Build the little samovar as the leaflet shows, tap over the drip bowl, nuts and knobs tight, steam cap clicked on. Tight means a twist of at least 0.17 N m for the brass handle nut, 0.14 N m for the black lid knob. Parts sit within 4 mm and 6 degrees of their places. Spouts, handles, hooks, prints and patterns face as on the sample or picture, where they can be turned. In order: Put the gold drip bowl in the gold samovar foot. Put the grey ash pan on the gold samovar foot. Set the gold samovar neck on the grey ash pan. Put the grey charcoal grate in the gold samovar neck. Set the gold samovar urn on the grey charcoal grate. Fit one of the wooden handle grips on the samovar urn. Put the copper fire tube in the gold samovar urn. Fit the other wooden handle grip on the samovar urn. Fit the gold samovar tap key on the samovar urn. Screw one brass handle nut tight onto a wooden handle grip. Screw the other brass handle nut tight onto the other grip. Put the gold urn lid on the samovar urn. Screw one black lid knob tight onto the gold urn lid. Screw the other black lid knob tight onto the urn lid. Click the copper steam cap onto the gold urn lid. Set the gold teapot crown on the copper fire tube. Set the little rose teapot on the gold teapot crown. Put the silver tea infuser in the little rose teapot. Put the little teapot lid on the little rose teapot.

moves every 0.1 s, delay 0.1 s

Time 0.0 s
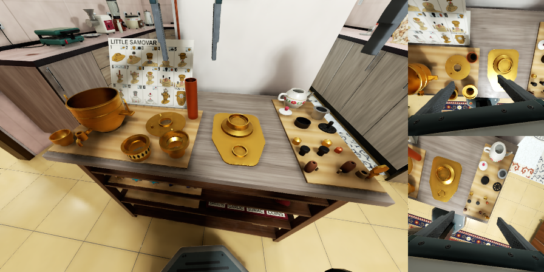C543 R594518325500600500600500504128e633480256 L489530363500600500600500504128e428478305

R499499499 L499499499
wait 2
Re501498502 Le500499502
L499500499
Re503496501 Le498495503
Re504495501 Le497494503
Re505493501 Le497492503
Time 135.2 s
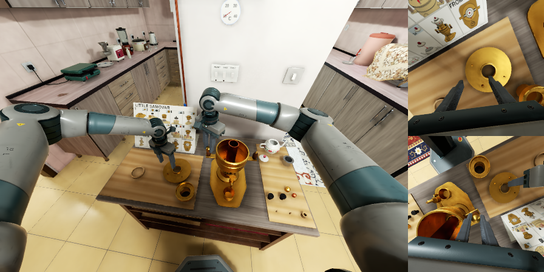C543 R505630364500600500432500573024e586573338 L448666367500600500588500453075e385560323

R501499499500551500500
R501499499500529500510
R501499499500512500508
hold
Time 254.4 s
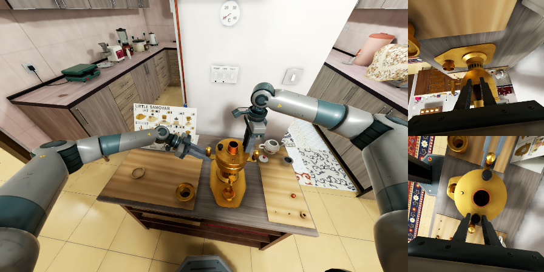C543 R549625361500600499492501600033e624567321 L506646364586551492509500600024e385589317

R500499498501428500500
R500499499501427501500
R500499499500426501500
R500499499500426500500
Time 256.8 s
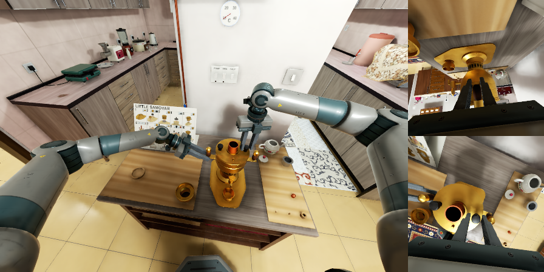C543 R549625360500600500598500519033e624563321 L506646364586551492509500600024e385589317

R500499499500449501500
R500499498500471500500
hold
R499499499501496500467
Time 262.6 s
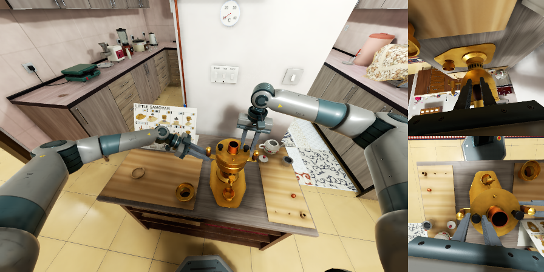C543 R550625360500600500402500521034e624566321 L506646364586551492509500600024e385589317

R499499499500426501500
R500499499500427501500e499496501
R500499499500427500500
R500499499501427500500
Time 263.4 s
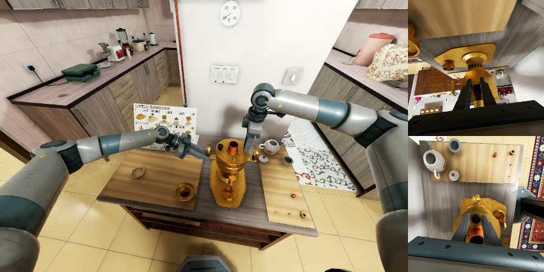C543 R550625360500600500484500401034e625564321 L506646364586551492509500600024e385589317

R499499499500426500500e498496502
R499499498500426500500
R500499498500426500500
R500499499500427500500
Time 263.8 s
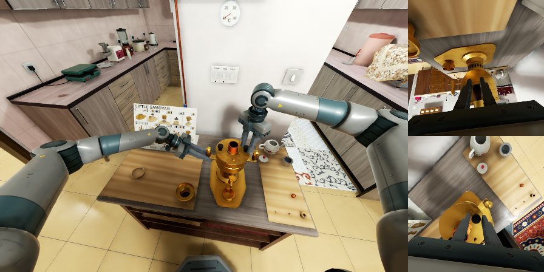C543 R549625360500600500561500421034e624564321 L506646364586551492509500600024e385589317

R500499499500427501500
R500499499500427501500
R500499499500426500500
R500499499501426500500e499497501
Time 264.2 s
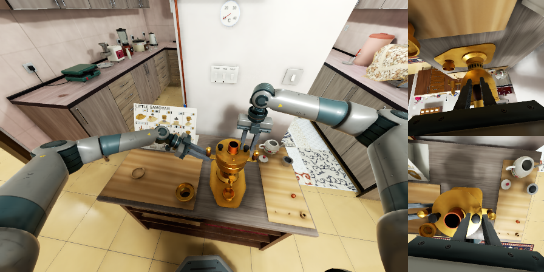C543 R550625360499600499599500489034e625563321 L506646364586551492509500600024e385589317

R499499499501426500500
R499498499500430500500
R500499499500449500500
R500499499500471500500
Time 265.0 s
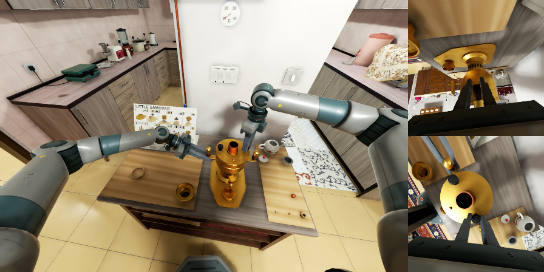C543 R550625360500600500566500575025e625563321 L506646364586551492509500600024e385589317

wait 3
R500499499500523500500
R500499499500545500500
R500499499500563500500
R500499499500570500500e497500502
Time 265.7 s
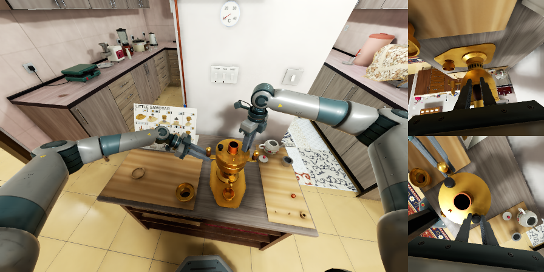C543 R550625360500600500579500562025e625563321 L506646364586551492509500600024e385589317

R500499499500573500500
R500499499500574500500
R500499499500574500500
R500499499500574500500
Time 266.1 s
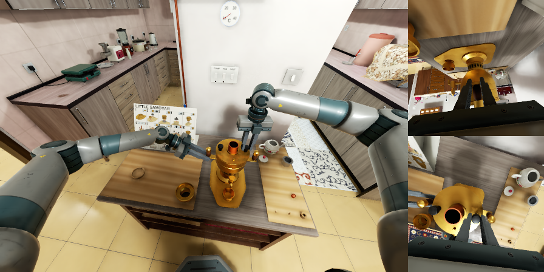C543 R550625360499600500599500489025e625563320 L506646364586551492509500600024e385589317

R500499499499573500500
R500499499499573500500e497501502
R500499499499574500500
R500499498500574499500
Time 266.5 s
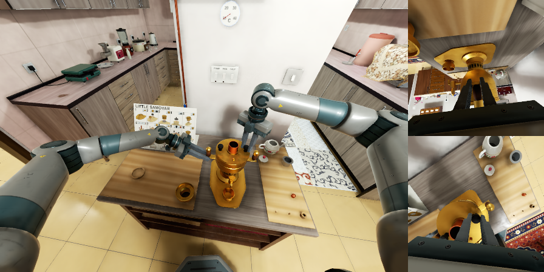C543 R550625361499600500560500420025e625564320 L506646364586551492509500600024e385589317

R500499498499574499500
R500499498499574499500
R500499499499574500500
R500500499499574500500e497501502
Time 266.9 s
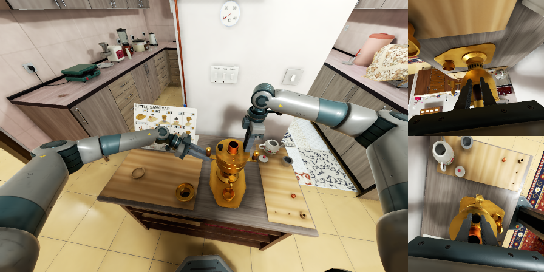C543 R550625360500600500484500401025e625565320 L506646364586551492509500600024e385589317

R500500498499573500500
R500499499499573500500
R500499499499573500500
R500499499499574500500
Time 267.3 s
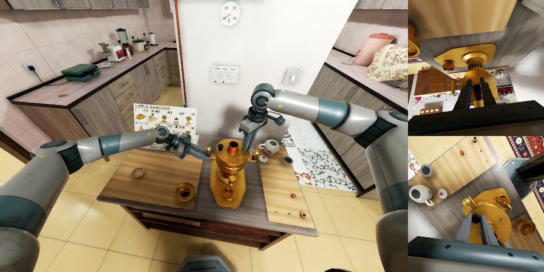C543 R550625361500600500417500444025e625565321 L506646364586551492509500600024e385589317

R500499499500574500500
R500499499500574500500
R500499499500574500500e498503501
R500499499500574500500
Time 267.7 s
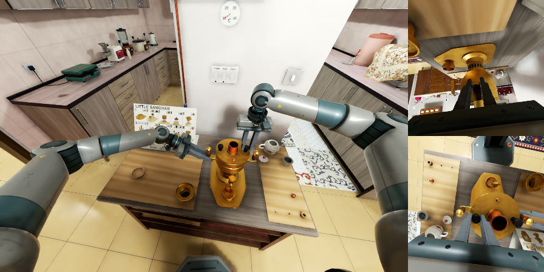C543 R550625360500600500402500521025e624566321 L506646364586551492509500600024e385589317

R500499499500574500500
R500499499500574500500
R500499499500574500500e498503501
R500499499500570500500
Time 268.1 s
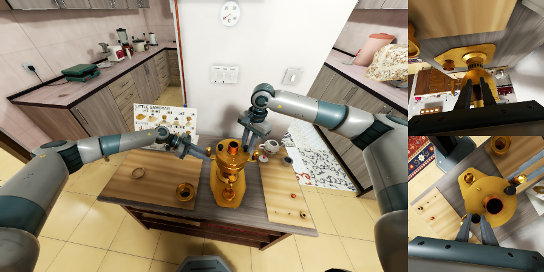C543 R550625360500600500448500586025e624567320 L506646364586551492509500600024e385589317

R500499499500551500500
R500499499500529500510
R500499499500512500509
hold
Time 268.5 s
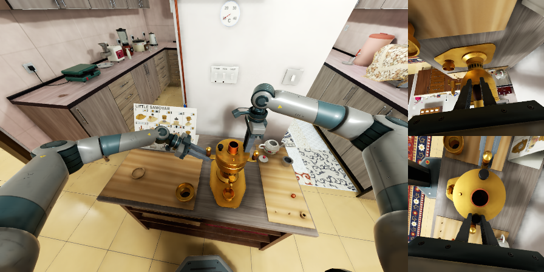C543 R550625360499600500508500600025e624568320 L506646364586551492509500600024e385589317

hold
R499499498500496500500
R499499498500477500500
R499499498500456500500
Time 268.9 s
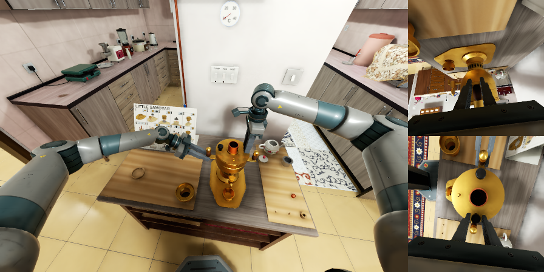C543 R550625361499600500511500599034e624568320 L506646364586551492509500600024e385589317

R500499499500439500500e498497502
R500499499500431500500
R500499499501427500500
R500499499501426500500
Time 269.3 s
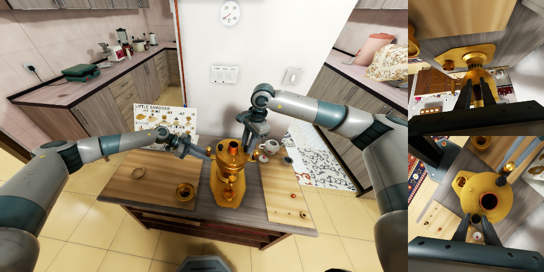C543 R550625360500600499457500590034e624567321 L506646364586551492509500600024e385589317

R500499499501426500500
R500499499500427500500e498496502
R500499499500427500500
R499499499500427500500
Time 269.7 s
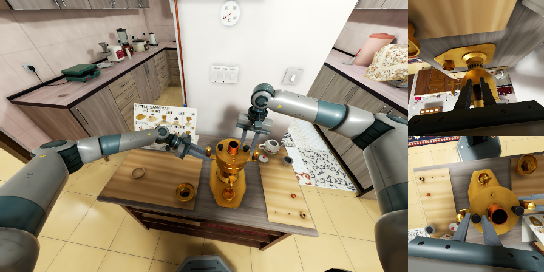C543 R550625360500600500405500530034e624566321 L506646364586551492509500600024e385589317

R499499498500426501500
R499499498500426501500
R500499499500426501500
R500499499500427500500e498496502
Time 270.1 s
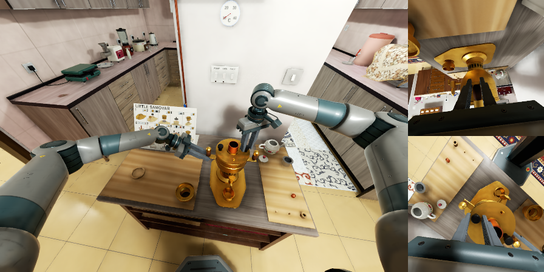C543 R549625360500600500412500452034e624565321 L506646364586551492509500600024e385589317

R500499499500427500500
R500499499500427500500
R500499499500426501500
R500499499500426501500
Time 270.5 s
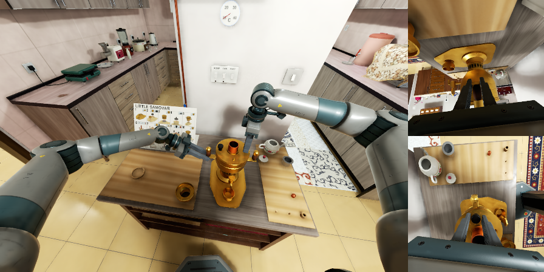C543 R550625360500600499474499403034e624564321 L506646364586551492509500600024e385589317

R500499499500426501500
R500499498501426500500e499496501
R500499499501427500500
R500499499501427500500
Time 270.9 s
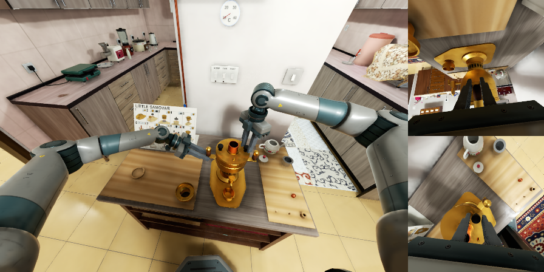C543 R550625360499600499552500415034e625564321 L506646364586551492509500600024e385589317

R499499499500427500500
R499499499500426500500
R499499499500426500500
R500499499500426500500
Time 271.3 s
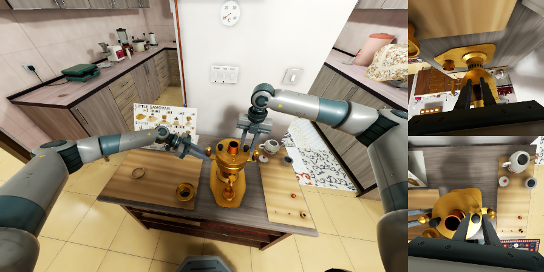C543 R550625360500600500598500479034e625563321 L506646364586551492509500600024e385589317

R500499499500426500500e499498501
R500499499500430500500
R500499499500449500500
R499499498500471500500
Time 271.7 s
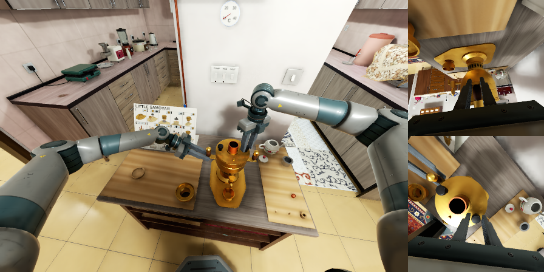C543 R550625360500600499583500556034e625563321 L506646364586551492509500600024e385589317

hold
R499499499500496500466
R500499499
hold
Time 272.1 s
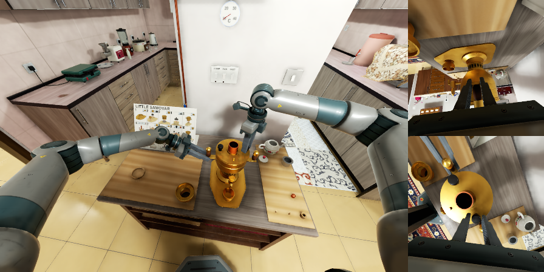C543 R549626360500600499566501575025e624563321 L506646364586551492509500600024e385589317

hold
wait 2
R500499499501523500500
R500499499500545500500
R500499499500563500500e499499501
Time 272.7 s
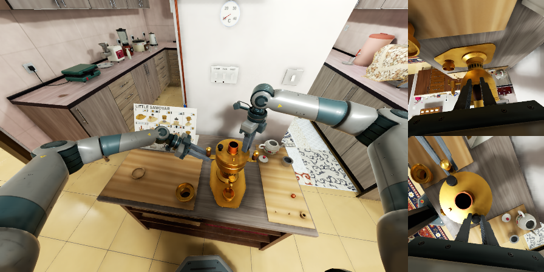C543 R549626360500600499574501568025e625563321 L506646364586551492509500600024e385589317

R500499499500569500500
R500499499500571499500
R500499499500572499500
R500499499500572499500
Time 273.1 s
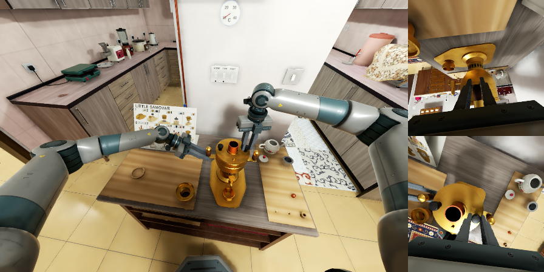C543 R549625360500600500600500500025e625562321 L506646364586551492509500600024e385589317

R500499498500573500500
R500499498500573500500
R500499499500570499500
R500500499499558499500
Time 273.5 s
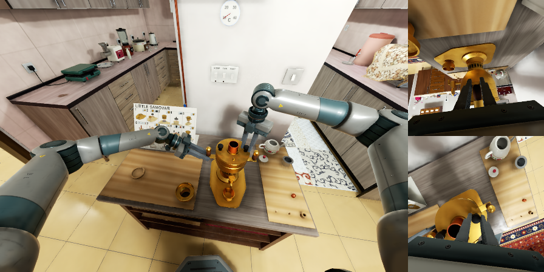C543 R550625360499600500570501428025e625563320 L506646364586551492509500600024e385589317

R500502499499544500500
R500502499499535500500e497500502
R500502498499531500500
R500502498499530499500
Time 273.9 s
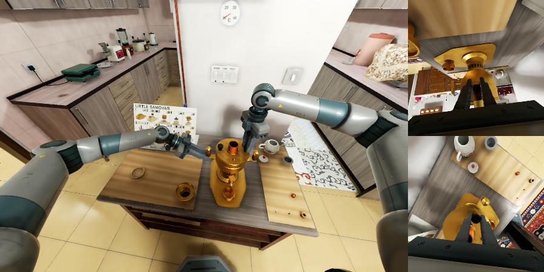C543 R550625361499600500526500403025e625564321 L506646365586551492509500600024e385589317

R500502498499530499500
R500502498499530500500
R500502498499529500500
R500502498499521500500
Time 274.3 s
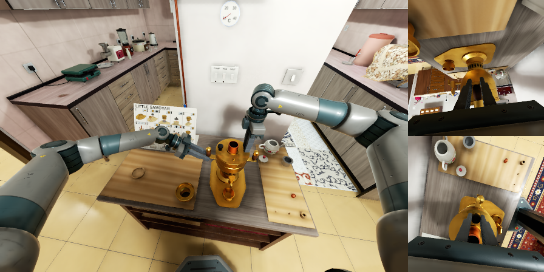C543 R550625361500600500493500400025e625564321 L506646365586551492509500600024e385589317

hold
hold
hold
hold
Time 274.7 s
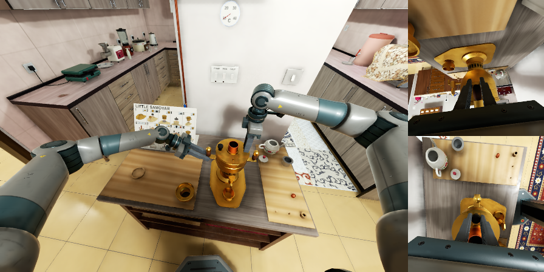C543 R549625361500600500479500402025e625565321 L506646365586551492509500600024e385589317

hold
R500500498
R500499498
R499499498499501500500
R499499497499502500500
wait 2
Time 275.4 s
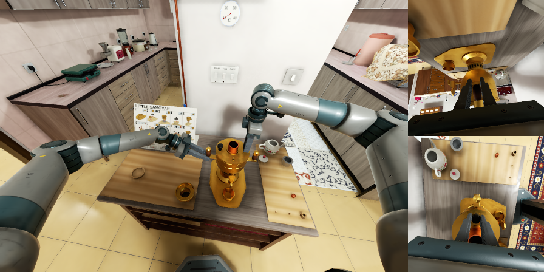C543 R549625360500600500478500403025e625565321 L506646364586551492509500600024e385589317

hold
hold
R500499498499500500512 L500499499500500500514
hold
hold
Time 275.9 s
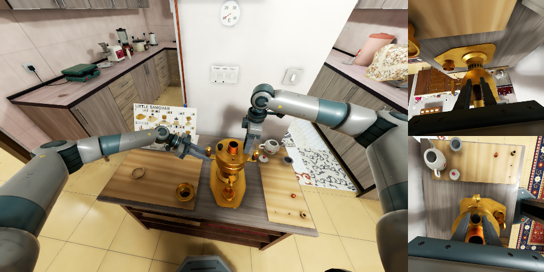C543 R549625360500600500477500403037e625565320 L506646364586551492509500600038e385589317

hold
hold
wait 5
R500487498 L489492500
R502475497500498500500 L477485501
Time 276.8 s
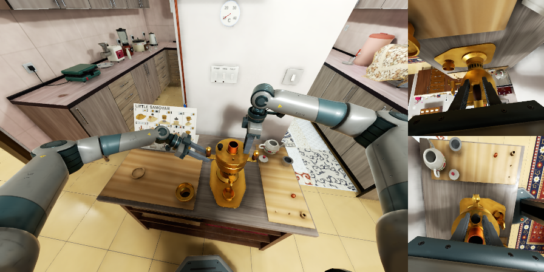C543 R549625360500600499477499403037e624565321 L506646364586551492509500600038e385589317

R509470494501496500500 L466480500501501503500
R517474489501493500500 L462481496501503506500
R532488482500491500500 L465487484502507513500
R545503476500489500500 L469496471503510519500
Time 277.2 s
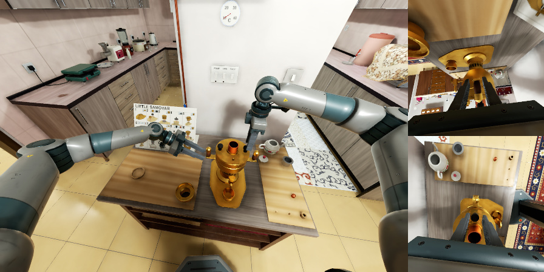C543 R552618359500600500480500402037e627561319 L498641365584553491510500599038e380585315

R556518472500488500500 L473505460504513525500
R560529469500488500500 L475512453506514528540e503448512
R561537468500488499500 L477516449508516531540
R559542468500487499500 L477518449510516532540
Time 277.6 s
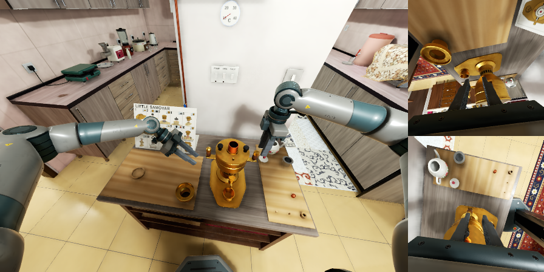C543 R567621351499600500493500400037e640563307 L489642354568571485522500598039e376571316

R558545469500487499500 L478520450511517532540
R557547470500486500500 L479522452512517531535
R555548471500486500500 L481524456513516529500
R554550472500487500500 L483525461514516528500e551472526
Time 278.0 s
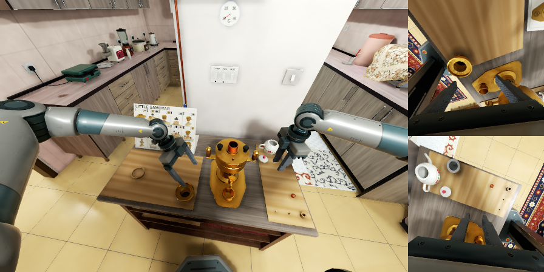C543 R586636342500600500507500400037e652567288 L482648338537592485540499592114e382555322

R552551472500487499500 L486523472514514525500
R549551474500487499500 L489519483513513522500
R543548477500488499500 L493512492510509515500
R535544481500488500500 L495506497
